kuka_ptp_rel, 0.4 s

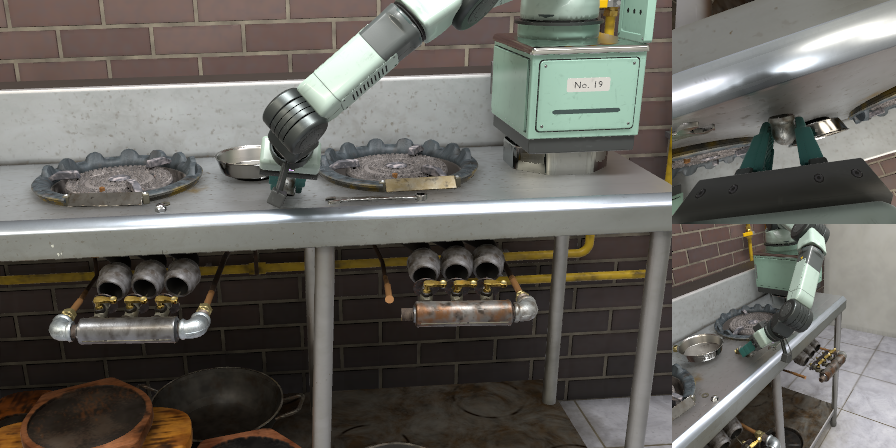R joints -51 91 -41 51 0 71 133, 526 153 891, 8 -77 -64, 99 -1 14, 32. Camera 513 1416 1256, -5 -94 -33, -100 6 -2

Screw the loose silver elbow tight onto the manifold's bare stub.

PTP_REL {A1 -5.56, A2 -9.39, A3 1.18, A4 15.08, A5 -1.60, A6 -12.19, A7 -6.27}
GRIP(0.1)
